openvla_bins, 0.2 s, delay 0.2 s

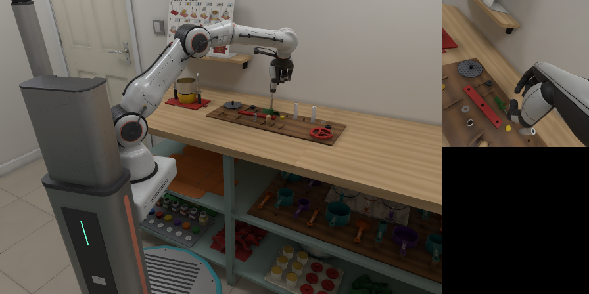R 243 -264 1536, -6 87 49, 16 -48 86, 9, tips 25 45 155, 25 89 157, 9 62 105, -14 57 94, -30 55 85. Base. Camera 1495, -3 -88 -48

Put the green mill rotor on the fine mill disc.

128 141 135 128 128 128 17 128 128 128 128 128 128 128 128 128 128 128 128 128 128 128 128 128 128
